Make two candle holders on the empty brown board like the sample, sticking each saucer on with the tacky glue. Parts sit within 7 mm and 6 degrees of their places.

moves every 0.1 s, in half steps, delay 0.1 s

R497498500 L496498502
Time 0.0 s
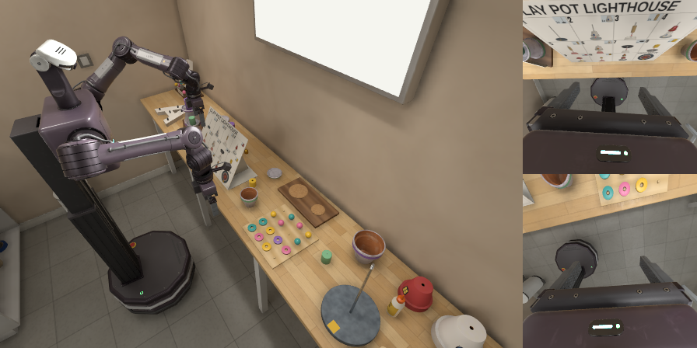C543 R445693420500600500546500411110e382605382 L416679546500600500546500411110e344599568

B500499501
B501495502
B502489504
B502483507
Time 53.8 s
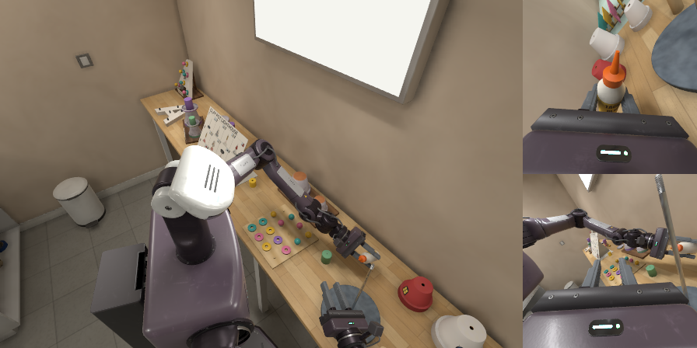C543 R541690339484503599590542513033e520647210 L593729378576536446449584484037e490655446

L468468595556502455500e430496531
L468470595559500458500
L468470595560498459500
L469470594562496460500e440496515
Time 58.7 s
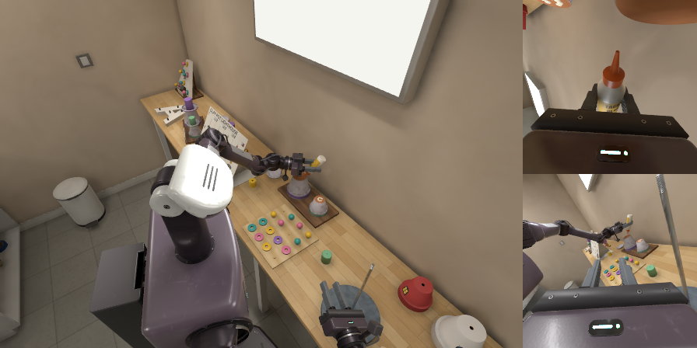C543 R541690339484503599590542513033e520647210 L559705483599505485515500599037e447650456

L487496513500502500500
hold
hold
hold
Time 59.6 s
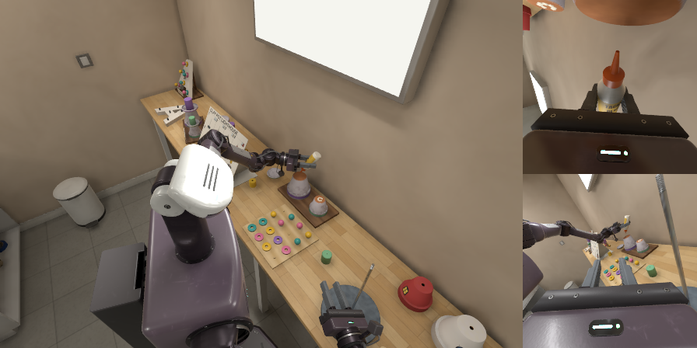C543 R541690339484503599590542513033e520647210 L556705487598505483517500599037e448651456

hold
hold
L504502495
L509508495498500499500
L515514494
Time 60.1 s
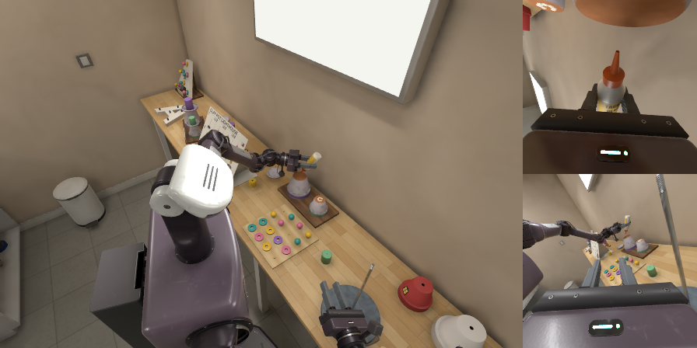C543 R541690339484503599590542513033e520647210 L557705487598505483517500599037e448652456

L517520496
L513516500
L503512505
L494504511
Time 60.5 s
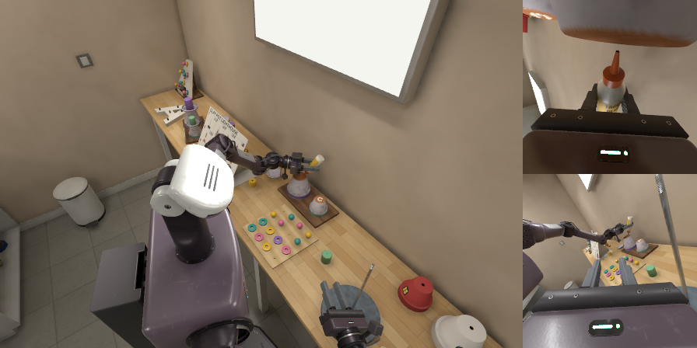C543 R541690339484503599590542513033e520647210 L560709487598504483517501599037e454656456

L487500513
L482498509
L478498505
L477496499
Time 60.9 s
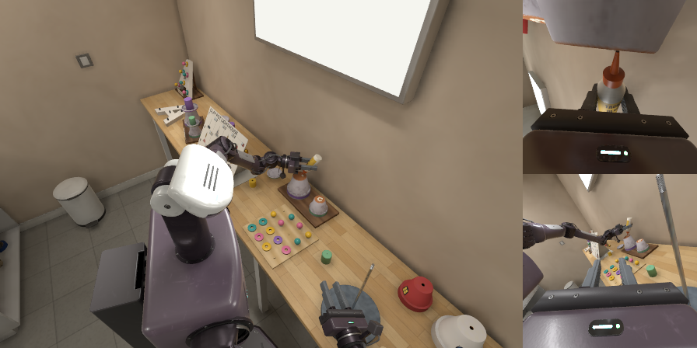C543 R541690339484503599590542513033e520647210 L558710490598504483517501599037e455658455

L478496489
L484496482
L489496478
L498498475
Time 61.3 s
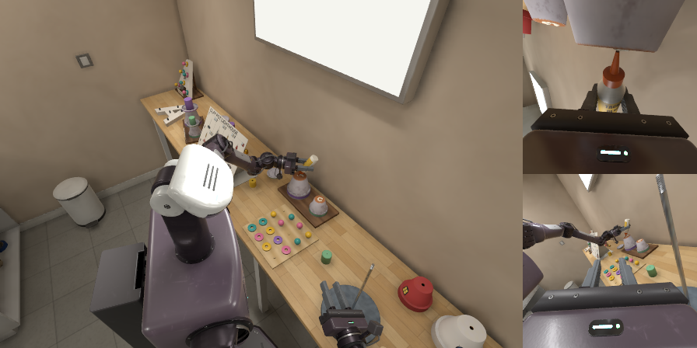C543 R541690339484503599590542513033e520647210 L553710488598504483517501599037e451656456

L506496477
L514496480e512494502
L517496488e513498500
L518492497e516504500
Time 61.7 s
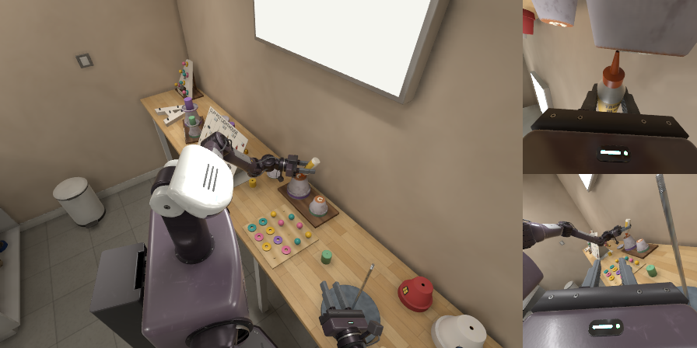C543 R541690339484503599590542513033e520647210 L556710484598504483517501599037e450654456

L513492503e511504499
L504480508e497496500
L491472511e490488502
L490470509
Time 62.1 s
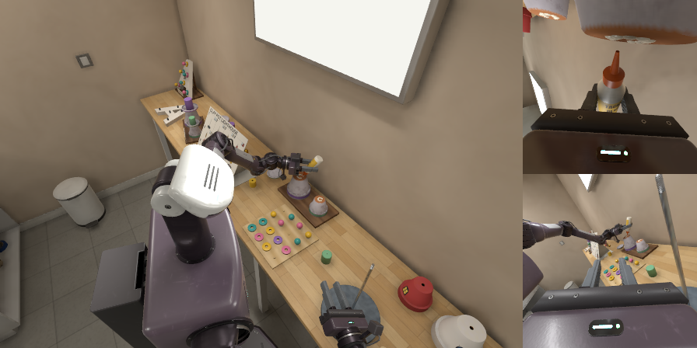C543 R541690339484503599590542513033e520647210 L558708486598504483517501599037e451654456

L491478505
L494488501
hold
hold
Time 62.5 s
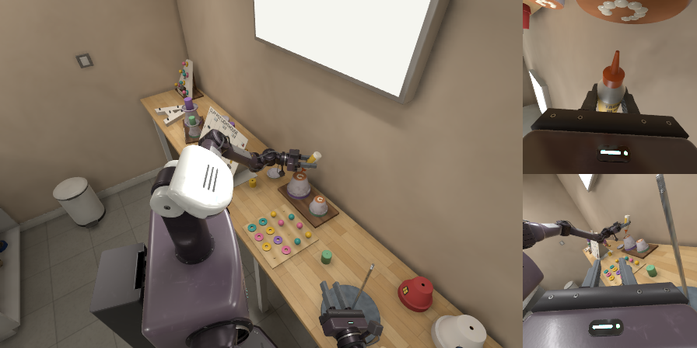C543 R541690339484503599590542513033e520648210 L556704487598504483517501599037e449651456

hold
L502498486495500503500
L507502472486502507500
L517506452475504511500
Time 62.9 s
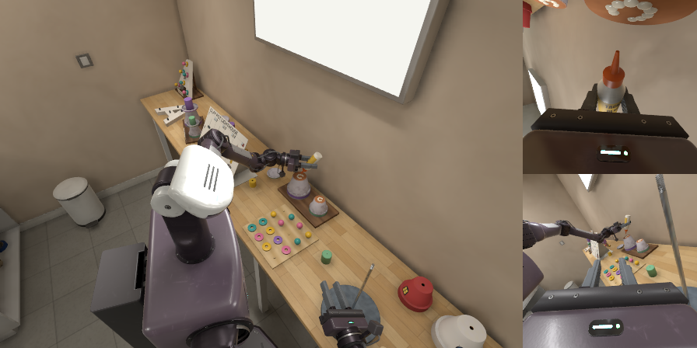C543 R541690339484503599590542513033e520648210 L557704486598505483517503599037e448651456

L526508428462506515500
L534510409451508522500
L537512399445510525500
L537514396444508526500
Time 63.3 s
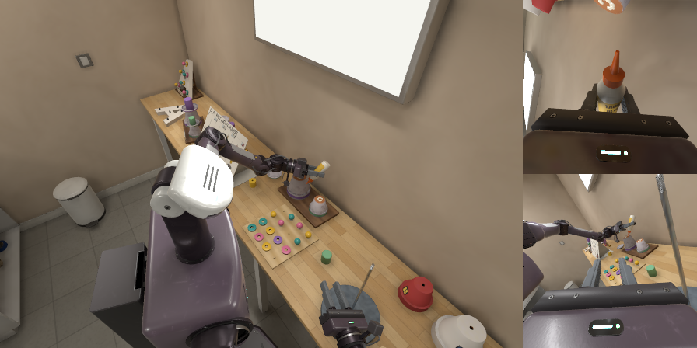C543 R541690339484503599590542513033e520648210 L564707469596512475519537591037e446649456

L537516396444508526500
L536516394446506528500
L534518396449504530500
L532520396450504532500e538502501
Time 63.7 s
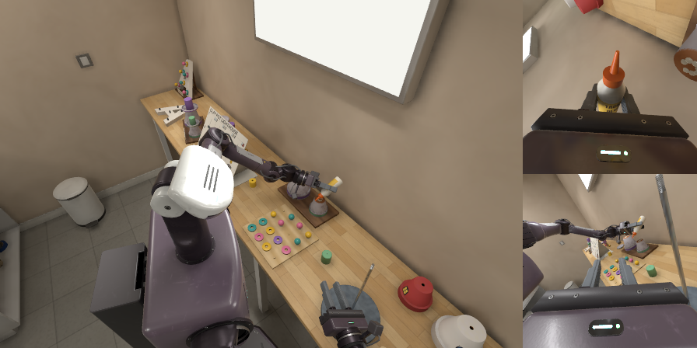C543 R541690339484503599590542513033e520648210 L573712446591519464511575565037e450649457

L532520396452502533500
L532520396453502534500
L529524397452502536500
L530522398452500536500
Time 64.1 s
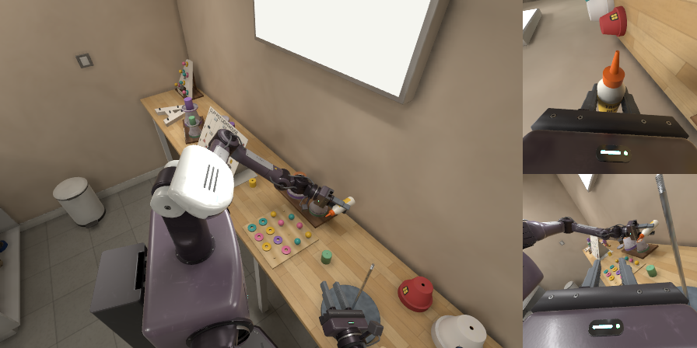C543 R541690339484503599590542513033e520648210 L580717423585526453489594533037e458651456

L533522398455498538500
L530522398458496541500
L530522398460496542500e563516480
L530522398460496542500e569518474
